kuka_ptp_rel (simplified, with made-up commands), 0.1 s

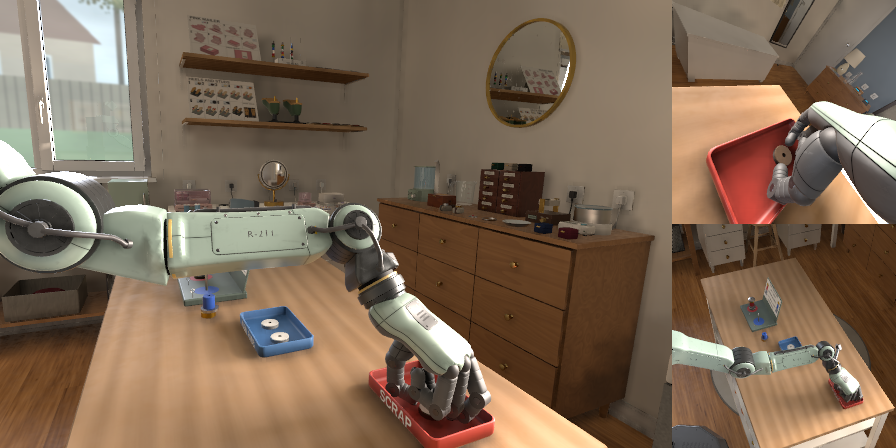R joints -18 48 43 -31 -70 58, 830 149 6, 0 0 -100, 82 -58 0, 21, tips 22 28 129, 23 84 130, 8 53 83, -13 50 73. Torso joints 591. Base. Camera 698 -331 345, 0 98 -18, 100 0 2

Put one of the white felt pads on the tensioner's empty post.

PTP_REL {A1 0.01, A2 -0.08, A3 2.28, A4 0.35, A5 -1.89, A6 -1.17}
GRIP(21.0)
SET_middle({middle_x 0.0, middle_y -0.2, middle_z 1.6})
SET_ring({ring_x 0.0, ring_y -0.3, ring_z 1.2})
